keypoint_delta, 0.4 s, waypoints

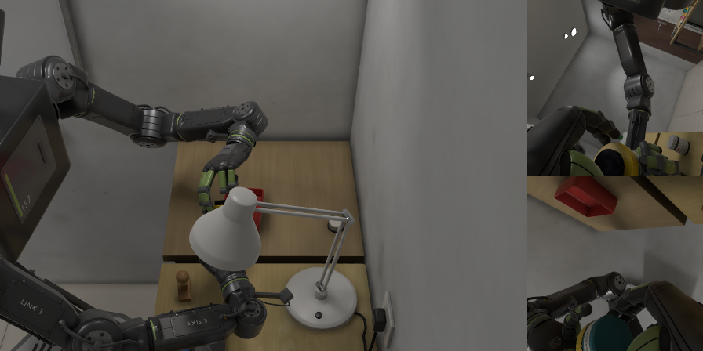R -87 1051 896, -9 -66 74, -47 69 55, 50, tips 16 14 124, 24 79 125, 6 79 125, -10 43 56, -22 42 51. L -93 1038 923, 7 66 -75, 59 58 56, 71, tips 15 -4 125, 23 -90 126, 6 -90 126, -10 -40 66, -21 -39 59. Base. Camera 1281, 0 71 70, 100 0 0

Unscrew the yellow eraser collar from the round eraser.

R501499501499512511498486488t502526495i498487498m500489497r500500500l501499500 L500499500512489492489516512t500500500i500500500m500500500r500500500l500500500 B500500500
